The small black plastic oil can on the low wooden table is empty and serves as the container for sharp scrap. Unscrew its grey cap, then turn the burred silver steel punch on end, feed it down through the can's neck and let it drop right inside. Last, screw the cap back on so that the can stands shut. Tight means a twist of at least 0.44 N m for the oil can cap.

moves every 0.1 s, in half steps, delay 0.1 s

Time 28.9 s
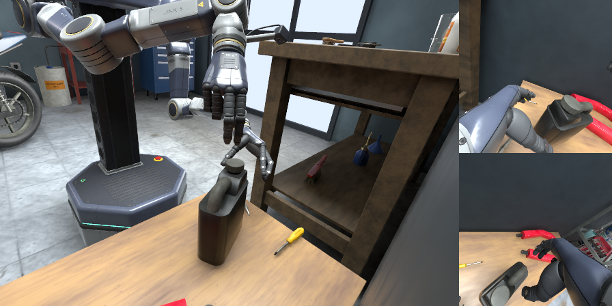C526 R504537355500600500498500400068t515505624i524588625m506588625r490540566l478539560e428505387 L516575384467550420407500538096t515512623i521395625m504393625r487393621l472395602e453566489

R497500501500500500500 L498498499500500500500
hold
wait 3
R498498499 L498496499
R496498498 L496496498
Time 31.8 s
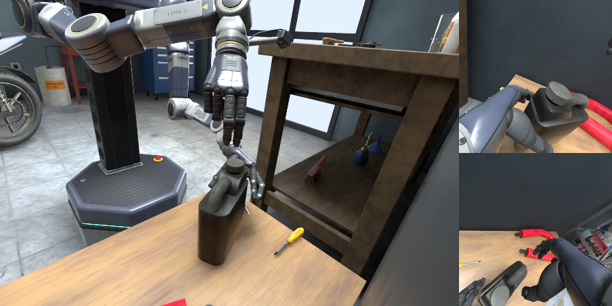C526 R504537354500600500498500400068t515505624i524588625m506588625r490540566l478539560e428505387 L509582370468550419407500537096t515512623i521395625m504393625r487393621l472395602e453565483

hold
hold
Lt500498501i500501501m500501500r500502500l500501500
Lt500486502i500510501m500509500r500510500l500507504
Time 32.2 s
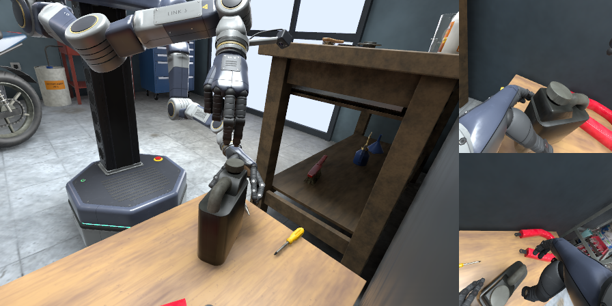C526 R504537354500600500498500400068t515505624i524588625m506588625r490540566l478539560e428505387 L509583370468550419407500537096t515512623i521396625m504394625r487394621l472396602e453565483

Lt500484501i500512501m500512500r500513500l500508504
Lt500487500i500512500m500511500r500512500
Lt500491500i500510500m500512500r500513500l500507503
Lt500488500i500511500m500512500r500513500l500508503
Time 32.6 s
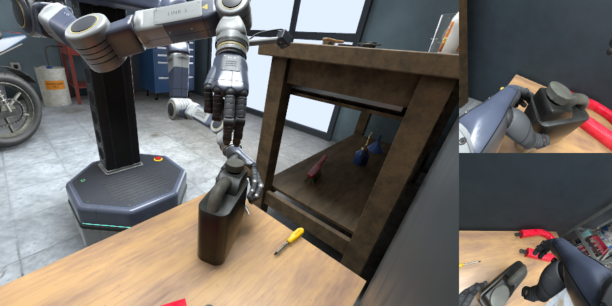C526 R504537354500600500498500400068t515505624i524588625m506588625r490540566l478539560e428505387 L509583370468550419407500537070t515495624i521411626m504408626r487410621l472405607e453565483

Lt500498500i500501500m500512500r500511500l500512502
Lt500489500i500502500m500500499r500501500l501506501
Lt501470496i500510499m500502499r501502500
Lt503454490i500520498m500506499r501504500l500499500
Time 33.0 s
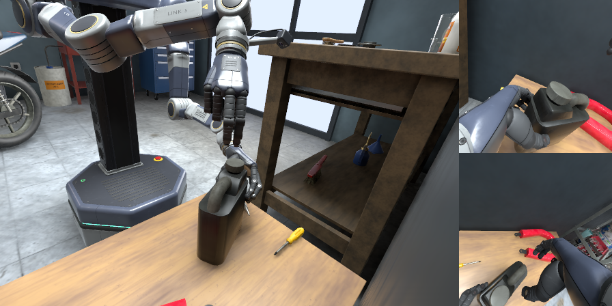C526 R504537354500600500498500400068t515505624i524588625m506588625r490540566l478539560e428505387 L509583370468550419407500537066t515493625i521413625m504412625r487413622l473414609e453565483

Lt503454488i499524497m500511498
Lt502455488i499527497m500515498l500503500
hold
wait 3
L498486499
